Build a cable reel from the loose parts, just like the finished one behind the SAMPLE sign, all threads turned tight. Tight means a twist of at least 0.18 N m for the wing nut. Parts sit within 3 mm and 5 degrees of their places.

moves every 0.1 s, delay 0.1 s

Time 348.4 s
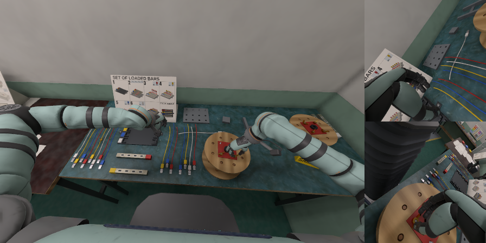C550 R562624311525597501403525494016t513525604i520554605m505554605e623582261 L474618342500600500461500408040t513487605i520435605m506434605e395556300 E503549

R501499498500444500500
R502498498500444500500
R502498498500444500500e488496522
R502499499500446500500
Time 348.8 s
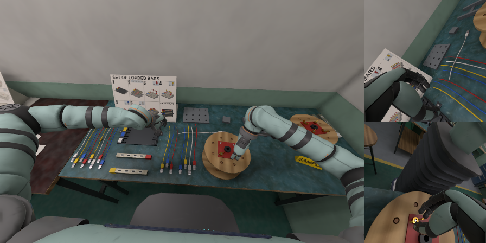C550 R562623311515597519441524423016t513525604i520554605m505554605e619579271 L474618342500600500461500408040t513487605i520435605m506434605e395556300 E503549

R501500500500453500500
R500507499500485499500
R499514499501520499500e498515489
R499510499501541500500e502516482
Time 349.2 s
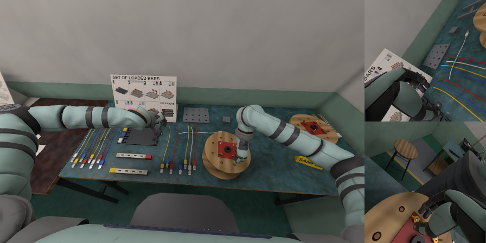C550 R562626312506597524478524406016t513525604i520554605m505554605e616579277 L474618342500600500461500408040t513487605i520435605m506434605e395556300 E503549

R500502499500551500500e507510480
R499500500500555500500
R498499501501557500500
R498499501501558500500e509506475
